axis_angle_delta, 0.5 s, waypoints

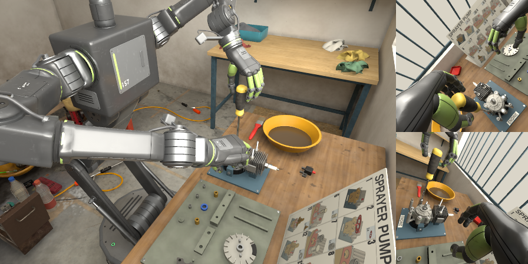R 495 -138 1018, 3 35 -94, 56 77 30, 45, tips 15 17 124, 24 77 125, 7 77 125, -10 40 66, -21 39 60. L 444 77 1102, 0 0 -100, -94 34 0, 46, tips 15 -16 124, 21 -77 125, 4 -77 125, -12 -78 122, -28 -80 110. Base. Camera 645 -598 1476, -37 71 -60, 89 45 -2

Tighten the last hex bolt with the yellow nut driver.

right position: 0.0 0.0 0.0; thumb: 0.0 -0.1 0.0; index: 0.0 0.0 0.0; middle: 0.0 0.1 0.0; ring: 0.0 0.0 0.0; little: 0.0 0.0 0.0
left position: 0.0 0.0 0.0; rotation: 0.89 0.15 -0.42 0.1; gripper: 3.3; thumb: 0.0 -0.7 0.0; index: 0.0 0.7 0.0; middle: 0.0 0.8 0.0; ring: 0.0 0.8 0.0; little: 0.0 0.5 0.0
base: 0.0 0.0 0.0
